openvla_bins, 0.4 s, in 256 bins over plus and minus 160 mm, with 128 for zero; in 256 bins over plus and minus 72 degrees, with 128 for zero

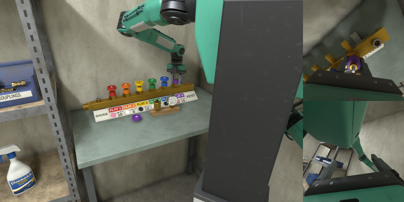R 333 -57 714, -77 -64 -1, 57 -69 44, 110. L 156 -115 1335, 2 89 45, 90 18 -40, 38. Base. Camera 609, -2 -89 -45

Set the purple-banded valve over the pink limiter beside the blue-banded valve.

128 128 128 128 128 128 255 128 128 128 128 128 128 120 128 128 128
